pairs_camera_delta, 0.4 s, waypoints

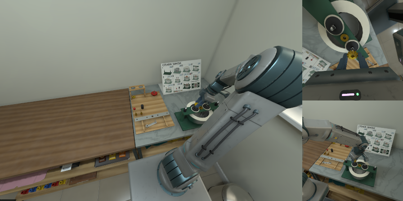R 316 22 683, -28 60 75, -30 68 -67, 32. Base. Head -14 46. Camera 697, 0 -70 -72

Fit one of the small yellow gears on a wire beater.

position x=+1 y=+3 z=+2 rotation rx=+0.0 ry=+0.1 rz=-0.4 grip=-8 | base forward=+0 left=+0 turn_left=+0.0
